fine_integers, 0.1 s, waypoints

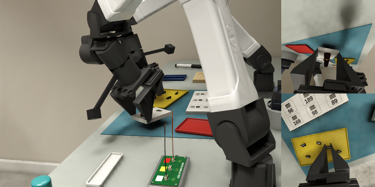R 352 -116 37, -30 6 -95, 14 99 1, 14. L 333 101 38, -28 -49 -83, 88 -48 -1, 59. Camera 36 765 298, 39 -88 -27, -92 -38 -8
35231,-11595,3669,-1984,-28276,-495,1412,33314,10147,3767,23617,14099,-7402,5905

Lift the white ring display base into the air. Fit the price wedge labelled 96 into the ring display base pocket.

34027,-8830,4362,-4434,-27953,-1354,1258,31405,9859,4402,21931,16151,-6847,4953
